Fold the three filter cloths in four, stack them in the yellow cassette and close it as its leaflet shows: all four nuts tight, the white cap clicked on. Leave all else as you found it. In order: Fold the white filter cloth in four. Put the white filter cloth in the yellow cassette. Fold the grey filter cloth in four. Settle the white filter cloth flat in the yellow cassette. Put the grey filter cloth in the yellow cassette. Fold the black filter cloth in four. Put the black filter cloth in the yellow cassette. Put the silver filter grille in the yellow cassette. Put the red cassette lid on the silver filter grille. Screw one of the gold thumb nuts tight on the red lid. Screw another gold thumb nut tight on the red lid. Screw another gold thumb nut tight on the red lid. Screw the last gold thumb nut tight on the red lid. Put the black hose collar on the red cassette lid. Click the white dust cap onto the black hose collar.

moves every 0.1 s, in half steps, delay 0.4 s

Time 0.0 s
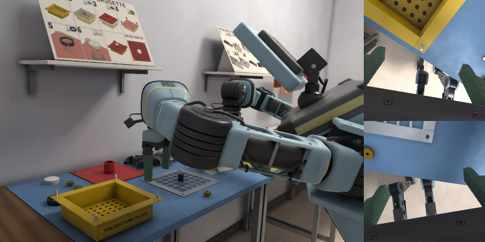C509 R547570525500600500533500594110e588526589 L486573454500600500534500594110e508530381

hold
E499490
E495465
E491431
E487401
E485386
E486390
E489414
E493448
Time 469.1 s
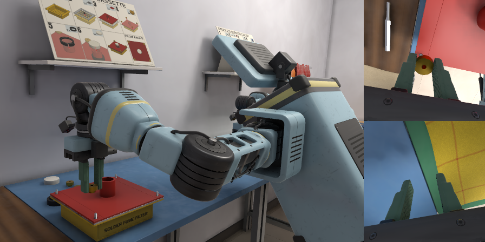C509 R573585587500600500573500568035e639537626 L450573418500600499567501574025e512543379

hold
hold
hold
L500502500
L500504500
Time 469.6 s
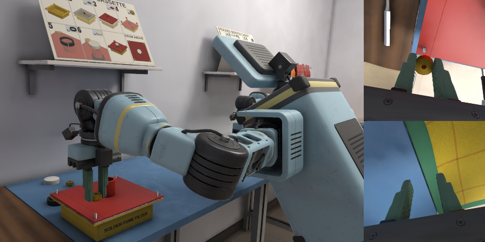C509 R573585587500600500573500568035e639537626 L452576416500600499567500574025e516541377

L501506499
L501508499
L501512499501500501500
L501514499
L501514499
L501514501
L501514501
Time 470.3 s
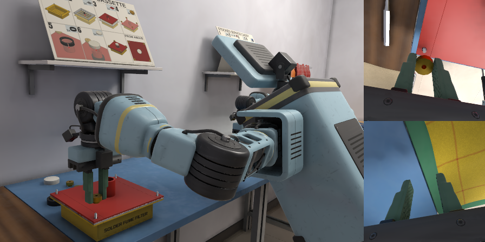C509 R573585587500600500573500568035e639537626 L452577416500600499567500574025e517541377

L500510500
L499508499
hold
L500502500
hold
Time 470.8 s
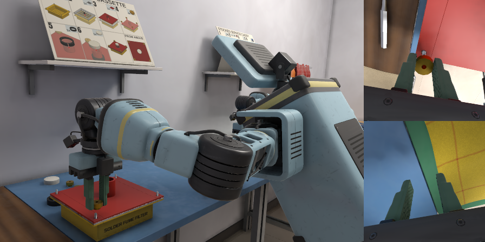C509 R573585587500600500573500568035e639537626 L452581416500600500567500574025e518541376

hold
L500500500
L500502500
hold
L500502500
L500504500
hold
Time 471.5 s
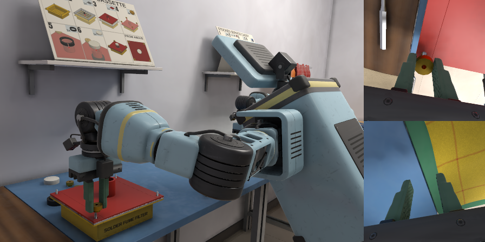C509 R573585587500600500573500568035e639537626 L452582416500600500567500574025e518541376

L500502500
L500502500
L500504500
L501504501
hold
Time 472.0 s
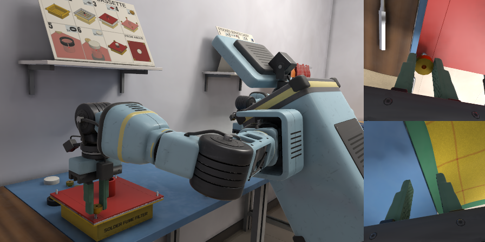C509 R573585587500600500573500568035e639537626 L452583416500600500567500574025e518541376

L500504500
L500500500
hold
hold
hold
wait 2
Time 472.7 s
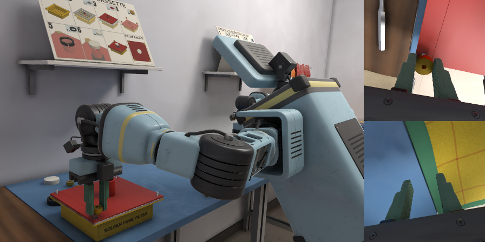C509 R573585587500600500573500568035e639537626 L452584416500600500567500574025e518541376

hold
hold
L500502500
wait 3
L500502500501514499500
L500502500500542500500
L500502500500564500500
L500500500500570500500
L500500500500570500500
L500502500500570500500
L500502500500570500500
L500502500500570500500
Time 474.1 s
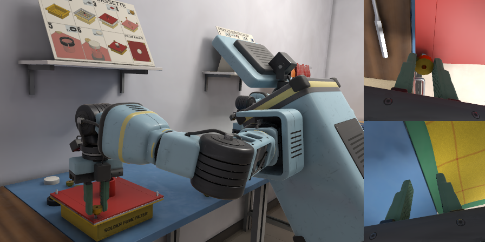C509 R573585587500600500573500568035e639537626 L452584416500600500588500548025e518541376

L500502500500570500500
L501502501500572500500
L501502501500572500500
L500502500499570499500
L499502501499570499500
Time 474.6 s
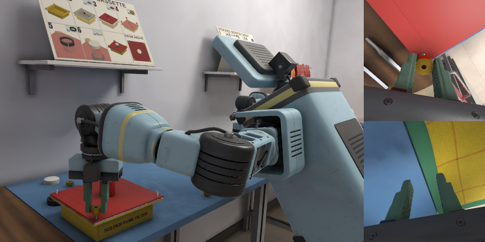C509 R573585587500600500573500568035e639537626 L452584416500600500599500485025e518540376

L499502501500570500500
L500500500501570501500
L500500500500570500500
L500502500500570500500
L500502500500570500500
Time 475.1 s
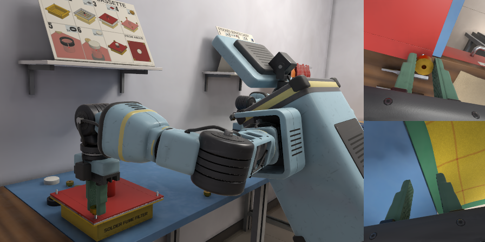C509 R573585587500600500573500568035e639537626 L452584416500600500569500427025e518539376

L500502500500570500500
L500500500500570500500
L500500500500554500500
L500500500500528500500
L500502500
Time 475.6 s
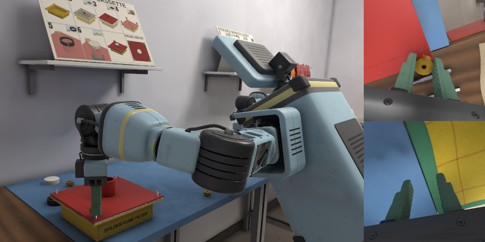C509 R573585587500600500573500568035e639537626 L452584416500600500511500401025e518539376

hold
hold
hold
hold
hold
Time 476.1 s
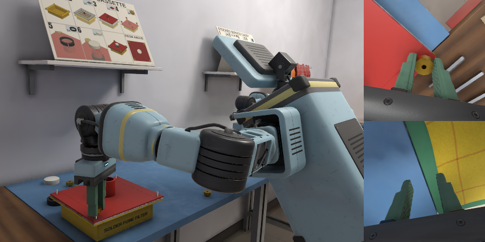C509 R573585587500600500573500568035e639537626 L452584416500600500479500402025e518538376

L500498500
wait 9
L500502500
hold
L500502500
L500502500
L500504500
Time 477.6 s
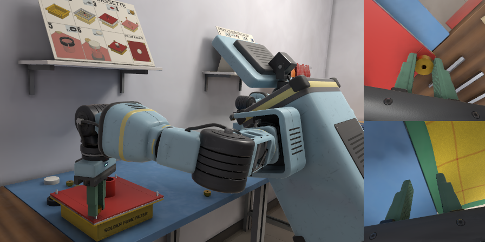C509 R573585587500600500573500568035e639537626 L452584416500600500479500402025e518538376

hold
L500502500
L500502500
L500504500
hold
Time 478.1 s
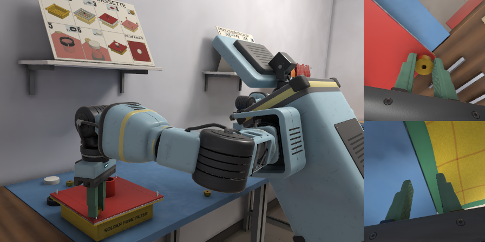C509 R573585587500600500573500568035e639537626 L452585416500600500479500402025e519538376

L500502500
L500502500
hold
hold
L500502500500500500506
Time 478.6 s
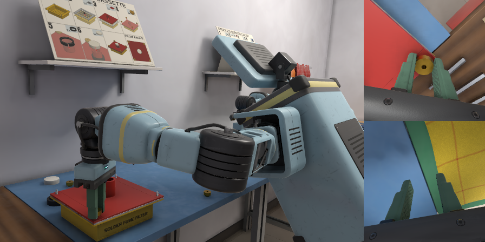C509 R573585587500600500573500568035e639537626 L452586416500600500479500402025e519538376

hold
hold
hold
hold
hold
L500500500500500500514
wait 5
L500500500500478500500
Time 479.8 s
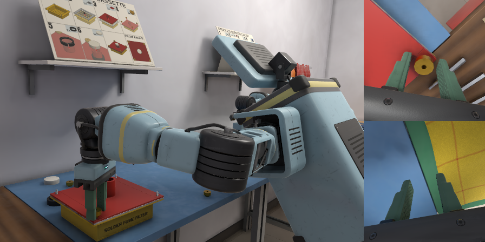C509 R573585587500600500573500568035e639537626 L452586416500600500479500402039e519538376

L500500500500438500500
L500500500500410500500
L500500500500400500500
L500500500500398500500
L500498500500398500500
L500498500500398500500
L500500500500400500500
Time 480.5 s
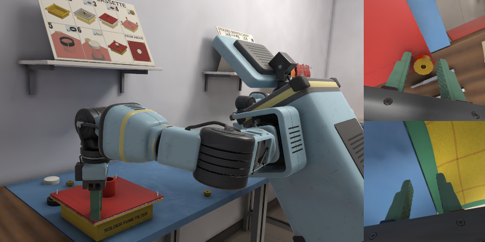C509 R573585587500600500573500568035e639537626 L452586416500600500535500406039e519537376

L500500500500400500500
L500500500500400500500
L499500499500398500500
L499500499500398500500
L500500500500400500500
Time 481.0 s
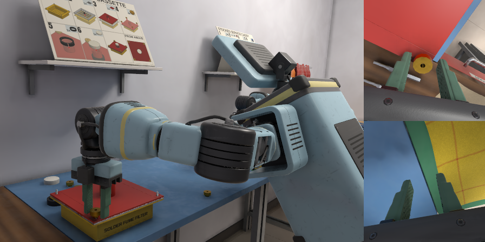C509 R573585587500600500573500568035e639537626 L452586416500600500596500473039e519534376

L501500501500400500500
L500500503501398501500
L499498501501398501500
L500498500500400500500
L500500500500430500500
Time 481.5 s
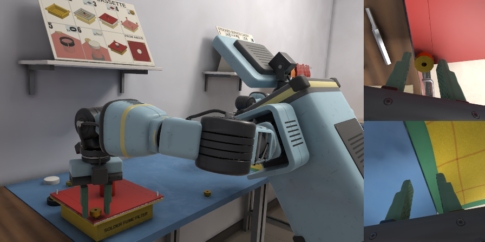C509 R573585587500600500573500568035e639537626 L452586416500600500579500561039e519531376

L500500500500468500500
hold
L500500497
hold
hold
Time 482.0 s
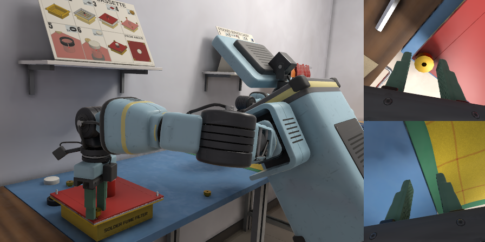C509 R573585587500600500573500568035e639537626 L452586416500600500521500598039e519529377

L500500500500500500496
hold
L500500500500500500496
L500502500500500500496
L501502501500500500496
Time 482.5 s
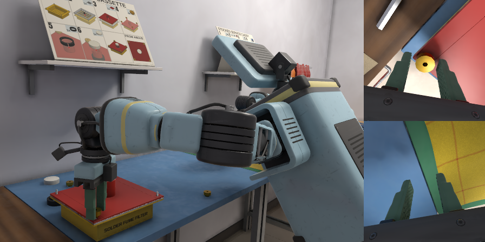C509 R573585587500600500573500568035e639537626 L452586416500600500521500598037e520529377

L503500500500500500496
L501500499500500500496
L500500500500500500496
L499500499500500500496
hold
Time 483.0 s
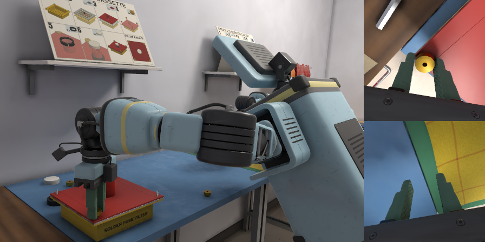C509 R573585587500600500573500568035e639537626 L453586416500600500521500598027e520529377

hold
hold
L500500500
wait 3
L500500500500504500500
L500500500500516500500
L500500500500526500500
L500500500500532500500
L500500500500532500500
L500500500500532500500
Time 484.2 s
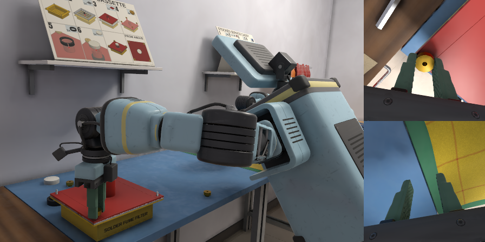C509 R573585587500600500573500568035e639537626 L453586416500600500523500597025e520529377

L500500500500532500500
L500500500500532500500
L500500500500530500500
L500500500500530500500
L499500501500530500500
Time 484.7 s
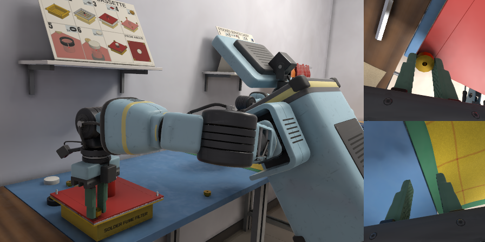C509 R573585587500600500573500568035e639537626 L453586416500600500550500587025e520529377

L499500501500532500500
L499500501500532500500
L500500500500530500500
L500500500500530500500
L500498500500532500500
